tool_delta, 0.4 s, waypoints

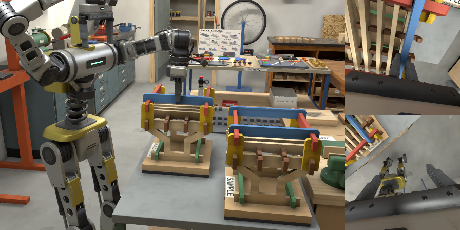R -242 170 1232, 0 100 0, -50 0 -87, 110. L 22 373 1283, -4 100 0, -14 -1 -99, 11. Base. Camera 661, 0 32 95, 100 -1 0

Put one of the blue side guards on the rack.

R501500500 L501499506501503500489 B500500500
